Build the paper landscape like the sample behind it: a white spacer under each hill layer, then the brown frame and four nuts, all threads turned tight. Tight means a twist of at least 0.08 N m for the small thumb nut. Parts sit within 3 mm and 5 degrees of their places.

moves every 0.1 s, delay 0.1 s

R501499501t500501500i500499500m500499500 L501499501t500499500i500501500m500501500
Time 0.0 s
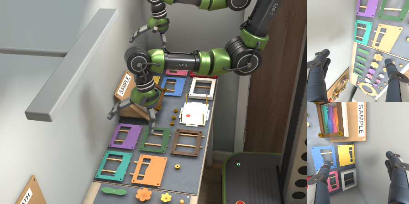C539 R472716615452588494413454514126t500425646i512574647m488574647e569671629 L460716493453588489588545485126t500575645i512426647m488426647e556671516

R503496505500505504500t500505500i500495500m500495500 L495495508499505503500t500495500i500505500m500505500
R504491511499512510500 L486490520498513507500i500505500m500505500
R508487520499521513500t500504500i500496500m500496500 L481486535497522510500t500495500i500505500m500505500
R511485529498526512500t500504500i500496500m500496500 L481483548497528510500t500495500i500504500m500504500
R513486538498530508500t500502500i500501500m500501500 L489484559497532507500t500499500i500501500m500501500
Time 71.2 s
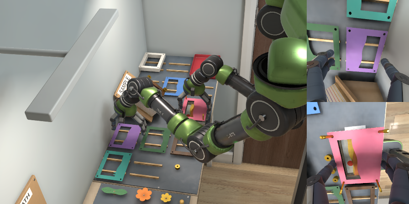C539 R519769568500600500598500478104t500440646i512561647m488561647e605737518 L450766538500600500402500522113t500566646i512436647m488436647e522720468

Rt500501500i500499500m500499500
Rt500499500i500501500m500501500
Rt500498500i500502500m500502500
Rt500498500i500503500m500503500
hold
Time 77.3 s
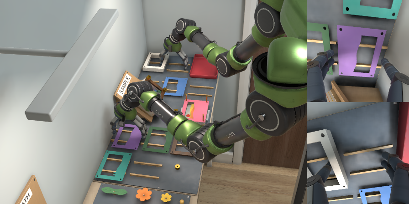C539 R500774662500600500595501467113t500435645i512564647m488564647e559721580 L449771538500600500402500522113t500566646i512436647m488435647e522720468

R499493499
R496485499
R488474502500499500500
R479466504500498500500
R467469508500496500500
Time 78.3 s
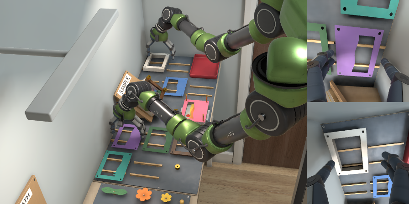C539 R483761668500600500597500476113t500435645i512564647m488564647e547708591 L448771538500600500402500522113t500566646i512436647m488436647e522720468

hold
R498498500
hold
hold
hold
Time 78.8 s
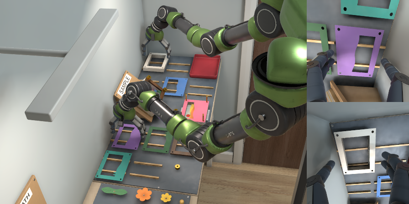C539 R478761669499600500597500477113t500435645i512564647m488564647e544703593 L448771538500600500402500522113t500566646i512436647m488436647e522720468

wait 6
R501502499
R501506499
R500512500
R500516500
R500516500501500499500
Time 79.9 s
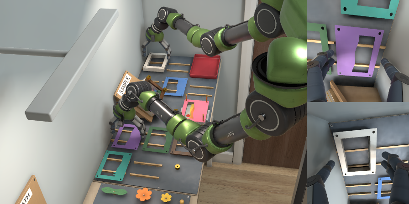C539 R478763670499600500597500477113t500435645i512564647m488564647e544703593 L448771538500600500402500522113t500566646i512436647m488436647e522720468

R501513499
R501508498501500500500
R501505498
hold
hold
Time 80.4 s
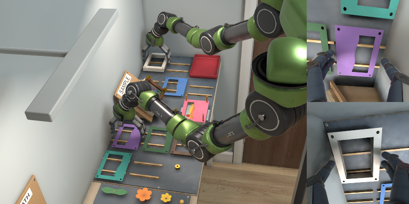C539 R478769670500600500597500477113t500435645i512564647m488564647e544702594 L448771538500600500402500522113t500566646i512436647m488436647e522720468

hold
Rt500505500i500496500m500496500
Rt500504501i500497501m500497501
Rt500503500i500497500m500497500
Rt500503500i500498500m500498500
Rt500506501i500495501m500495501
hold
Rt500507501i500495501m500495501
R501495498t500506501
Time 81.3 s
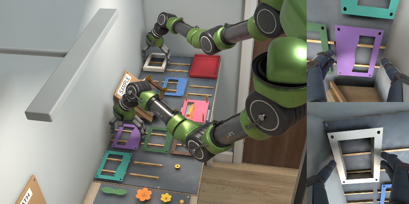C539 R478770670500600500597500477105t500439646i512561647m488561647e544702594 L448771538500600500402500522113t500566646i512436647m488436647e522720468

R502489498
R505481495
R509475490
R517476476
R525481464
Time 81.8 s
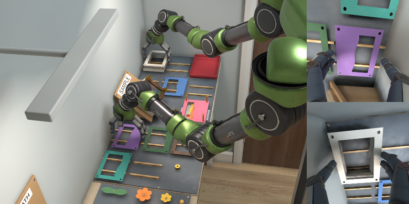C539 R479764669500600501597500477104t500439646i512561647m488561647e545705592 L448771538500600500402500522113t500566646i512436647m488436647e522720468

R532488452
R535491447
R536493444
R537494443 L501499499
R537495443
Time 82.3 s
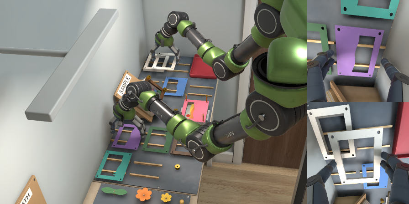C539 R491758649499600501597501477104t500439646i512561647m488561647e556724574 L448771538500600500402500522113t500566646i512436647m488436647e522720468

R537495443
R537494443
R536494443
R536494443
R536495443
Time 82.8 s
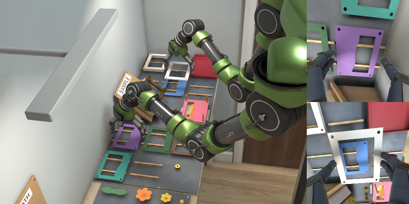C539 R507756623499600501597501477104t500439646i512561647m488561647e570736554 L448771538500600500402500522113t500566646i512436647m488436647e522720468

R533495443
R529495443
R523495447
R518495453
R513496461499499500500
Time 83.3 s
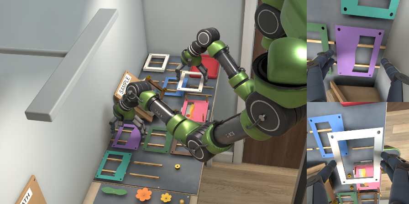C539 R519754598500600501597501477104t500439646i512561647m488561647e584740534 L448771538500600500402500522113t500566646i512436647m488436647e522720468

R509497468
R506498477
R504498485
R502498492
hold
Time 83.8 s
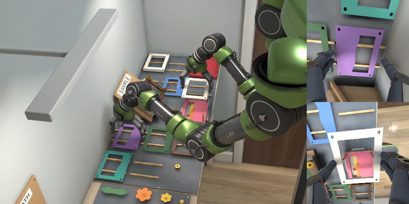C539 R523753585500600501598501478104t500439646i512561647m488561647e591740525 L448771538500600500402500522113t500566646i512436647m488436647e522719468

hold
hold
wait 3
R500500494
R499501487
R496503476
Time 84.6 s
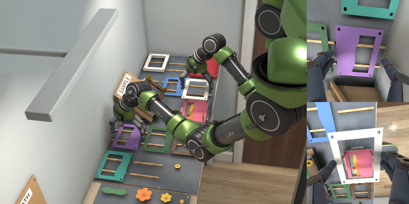C539 R522753583500600500598500478104t500439646i512561647m488561647e592740525 L448771538500600500402500522113t500566646i512436647m488436647e522719468

R495504468
R494506465
R495508469500500500500
R497509478
R499510487
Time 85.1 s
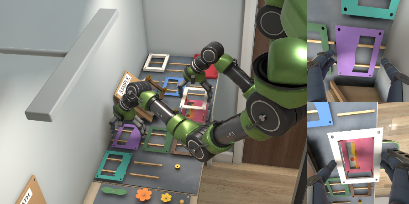C539 R519756570500600501598500478104t500439646i512561647m488561647e599738521 L448771538500600500402500522113t500566646i512436647m488436647e522719468

R500508493
R500506497
R500505498
R501505499
R501504499
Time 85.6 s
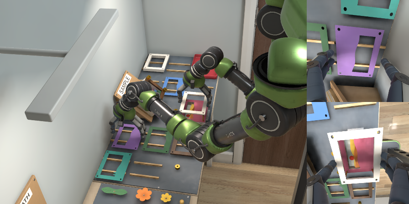C539 R519759568500600500598500478104t500439646i512561647m488561647e602738520 L448771538500600500402500522113t500566646i512436647m488436647e522719468

hold
hold
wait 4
R501502499 L501502498
R501506499 L502505498
R501512499 L502508498
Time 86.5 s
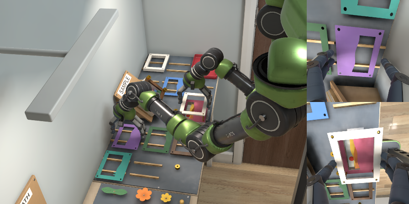C539 R519761568500600500598500478104t500439646i512561647m488561647e603738520 L448771538500600500402500522113t500566646i512436647m488436647e522720468

R500516499 L501509498
R500516499 L501508499
R501514499 L501505499
R501510499
R501507499 L500500499
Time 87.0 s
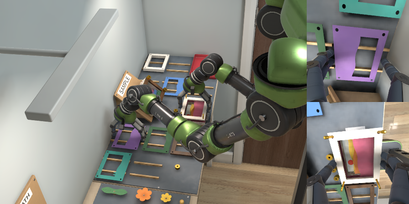C539 R519767568500600500598500478104t500439646i512561647m488561647e605737519 L448775538500600500402500522113t500566646i512436647m488436647e522720468

hold
hold
hold
Rt500503500i500497500m500497500 Lt500495500i500505500m500505500
Rt500499500i500500501m500500501
Rt500498500i500502500m500502500 Lt500499500i500501500m500501500
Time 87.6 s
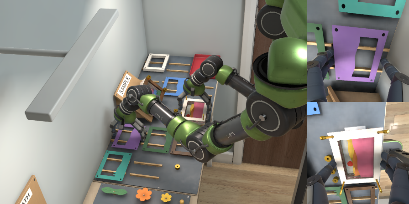C539 R519769568500600500598500478105t500439645i512561647m488561647e605737518 L448775538500600500402500522109t500563646i512437647m488438647e522720468

Rt500497500i500503500m500503500 Lt500497501i500503501m500503501
Lt500494501i500504501m500505501
Rt500498500 Li500505501
Rt500498500
Li500505501m500505501
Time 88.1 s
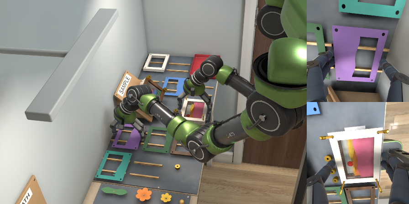C539 R519769568500600500598500478112t500435645i512564647m488564647e605737518 L448775538500600500402500522105t500561646i512439647m488439647e522720468

R501497499
R501492499
R501482500 L501498499
R500471500 L502494498
R501467507 L504487496
R504472517 L508478493
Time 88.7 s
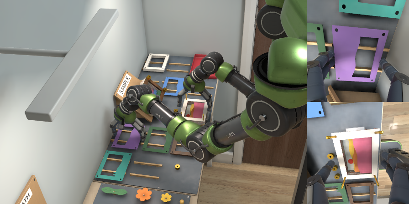C539 R519763568500600500598500478112t500434645i512564647m488564647e604737519 L448774538500600500402500522104t500561646i512439647m488440647e522720468

R507481532 L518474491
R509490546 L533474489
R511495556 L547479488
R512498560 L556482487
R512498558 L562485487
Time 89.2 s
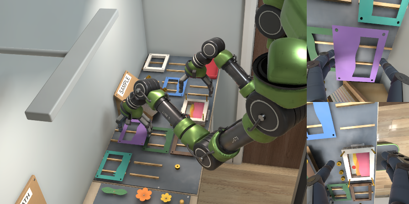C539 R522756584500600500598500478112t500434645i512564647m488564647e593739524 L458764534499600501402499522104t500561646i512439647m488440647e529726463

R511498552 L564486487
R509498543 L564486487
R507498534 L564486488
R505498525 L563487495
R504498517 L560488507
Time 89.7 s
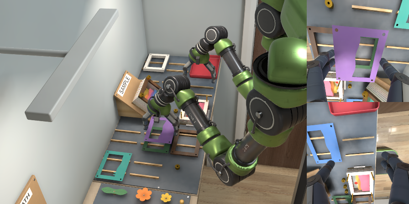C539 R527755606500600500598500478112t500434645i512564647m488564647e583740536 L486758527499600501402499522104t500561646i512439647m488440647e543734453

R503499509 L553490523
R502499504 L543493537
L533495545
L524496546
R500499499 L519497540
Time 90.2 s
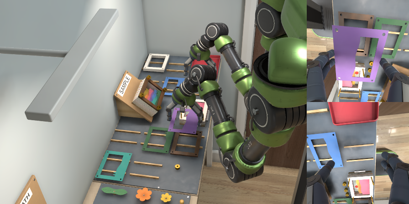C539 R529755611500600500598500478112t500434645i512564647m488564647e582739539 L508754537499600500402499522104t500561646i512439647m488440647e549733458

L514498532
L511498523
L507498515
L505499508
L502499504
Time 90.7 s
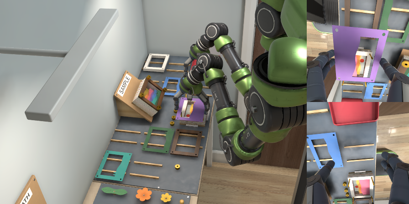C539 R528755611500600500598500478112t500434645i512564647m488564647e581739539 L515753551500600500402500522104t500561646i512439647m488440647e550728468

hold
hold
hold
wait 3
L502500504
L503502510
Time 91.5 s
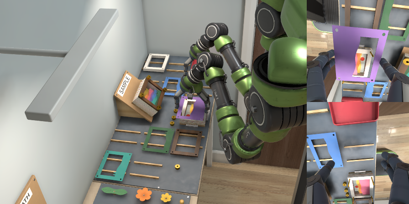C539 R528755611500600500598500478112t500434645i512564647m488564647e582739539 L515753552500600500402500522104t500561646i512439647m488440647e550728469

L505504522
L507506531500501500500
L508508533
L507509529
L505510519
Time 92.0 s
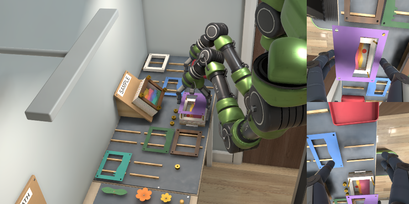C539 R528755611500600500598500478112t500434645i512564647m488564647e581739539 L518756564500600500403500523104t500561646i512439647m488440647e550723476

L503510511
L501508504
L501506501
L501505499
L501505499500500501500
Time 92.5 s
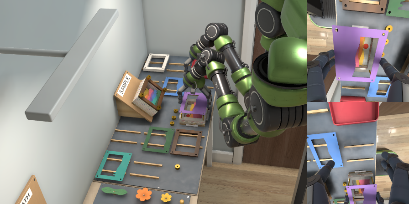C539 R528755611500600500598500478112t500434645i512564647m488564647e582739539 L519760568500600500403500523104t500561646i512439647m488440647e550721480

L500503499
hold
hold
hold
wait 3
L501504499
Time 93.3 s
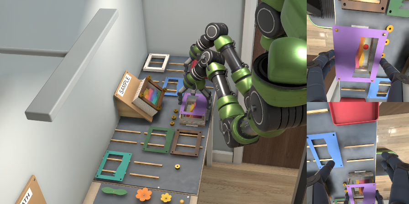C539 R528755611500600500598500478112t500434645i512564647m488564647e582739539 L519762568499600500403499523104t500561646i512440647m488440647e550721480

L501509498
L501515498
L501517499
L500515499
L500510499t500496501i500502500m500503500
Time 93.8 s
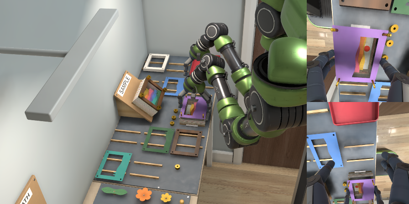C539 R528755611500600500598500478112t500434645i512564647m488564647e582739539 L519767568499600500403499523104t500561646i512440647m488440647e551721479

Lt500499500i500501500m500501500
L501502498t500501500i500499500m500499500
Lt500502500i500498500m500498500
Lt500502500i500497500m500497500
hold
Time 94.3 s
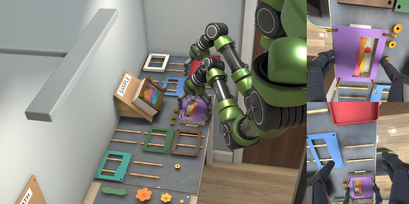C539 R528755611500600500598500478112t500434645i512564647m488564647e581739539 L519769568499600500403499523108t500563646i512438647m488438647e551722479

Lt500502500i500499500
hold
L501498499
L500493499i500499500m500499500
L500486499
L500474498
L499466495
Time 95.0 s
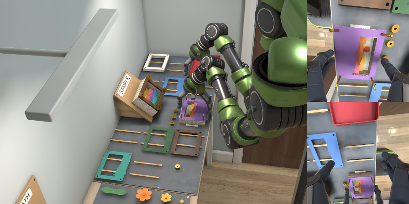C539 R528755611500600500598500478112t500434645i512564647m488564647e582739539 L519766568499600500403499523113t500565646i512436647m488436647e551722479

L495469482
L489478467
L484489451
R500499499 L480495442
R497499503 L476499437
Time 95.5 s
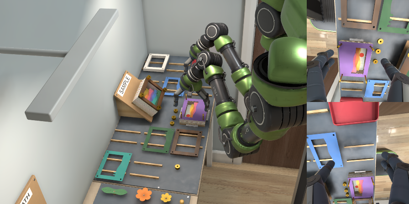C539 R528755611500600500598500478112t500434645i512564647m488564647e582739539 L514756556499600500403499523113t500565646i512435647m488436647e550725473

R492500509 L472501438
R482502519 L466503441
R473503529 L461504445
R464504539 L454505451
R459505545 L450506456
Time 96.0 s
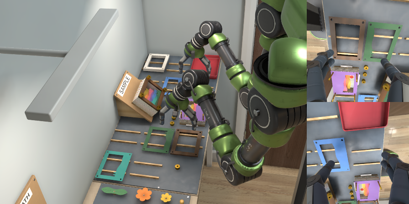C539 R522756619500600500598500478112t500434645i512564647m488564647e578738546 L498757530499600500403499523113t500565646i512435647m488436647e547734454

R456505548 L446507460500500500500
R456505549 L444508463
R455504549 L443508465
R455504549 L442508466
R456504548 L443508466
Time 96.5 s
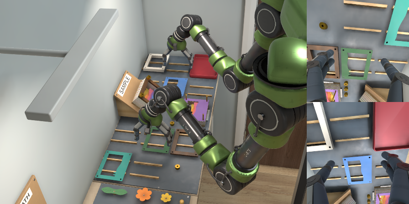C539 R503759642501600499598499478113t500434645i512564647m488564647e564731566 L472761515500600500403500523113t500565646i512435647m488436647e542735447

R457505547 L444508466
R461504543 L449507469500499501500
R465503538 L456507472
R472502531 L464505478
R478501525 L472504482
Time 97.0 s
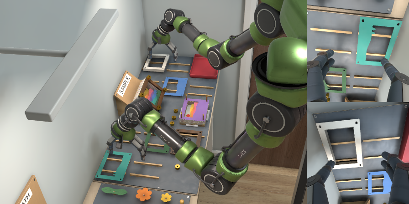C539 R485761663501600499598499478113t500434645i512564647m488564647e551714585 L448764502500600500403500522113t500565646i512435647m488436647e532733446

R485500517 L480501487
R491499510 L488501491
R496499504 L494500495500500500500
hold
hold
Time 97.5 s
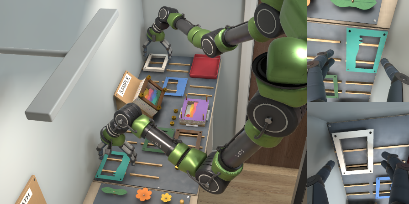C539 R480762669500600500598500478113t500434645i512564647m488564647e545704593 L441766498500600500403500522113t500565646i512435647m488436647e527731446

hold
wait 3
R499502499
R497507499
R496512499
R497516499
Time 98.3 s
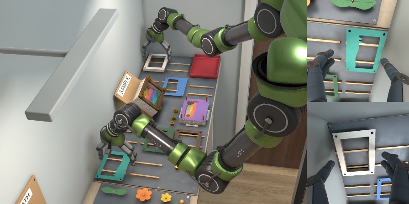C539 R479764670500600500598500478113t500434645i512564647m488564647e545703593 L441765498500600500403500522113t500565646i512435647m488436647e527731446

R498516499
R500514499
R501509499
R501506499
hold
